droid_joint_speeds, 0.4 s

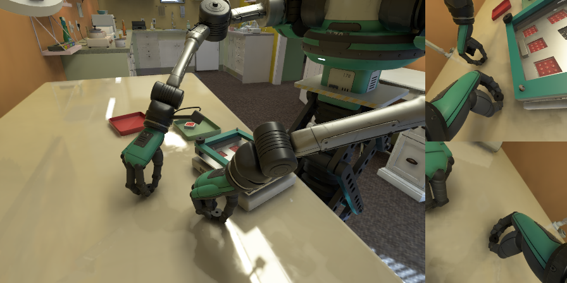R joints 88 18 -119 59 -100 26 -147, 646 -78 17, 0 1 -100, 93 38 0, 17, tips 16 31 124, 23 62 126, 7 63 125, -10 43 56, -22 42 51. L joints 76 32 -95 68 -73 41 136, 565 83 14, 0 1 -100, -39 92 1, 15, tips 14 -31 124, 23 -62 125, 7 -60 124, -10 -43 56, -22 -42 51. Torso joints 306. Base. Camera 780 372 380, -51 -72 -47, -82 58 1

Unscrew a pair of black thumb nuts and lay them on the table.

[-0.01, -0.01, 0.00, -0.02, 0.01, -0.01, -0.02, 0.98, -0.002, -0.003, 0.000, 0.000, 0.002, 0.000, -0.002, 0.002, 0.000, 0.000, 0.000, 0.000, 0.000, 0.000, 0.000, 0.00, 0.00, 0.00, -0.01, 0.00, 0.00, 0.00, 0.99, -0.003, 0.015, 0.008, 0.002, -0.007, 0.003, -0.001, -0.006, 0.003, 0.000, 0.000, 0.000, 0.000, 0.000, 0.000, 0.000, 0.000, 0.000, 0.000]
